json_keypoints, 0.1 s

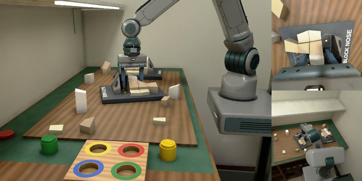R 514 134 56, 0 0 -100, 95 31 0, 60. Base. Camera 372 1103 334, 13 -95 -30, -99 -13 0
{"arm": {"points": [514.2, 133.8, 175.6, 476.3, 121.5, 55.6, 552.2, 146.0, 55.6]}, "base": [0.0, 0.0, 0.000]}

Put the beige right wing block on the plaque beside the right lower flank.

{"arm": {"points": [514.4, 133.6, 180.7, 476.4, 121.5, 60.7, 552.2, 146.1, 60.7]}}
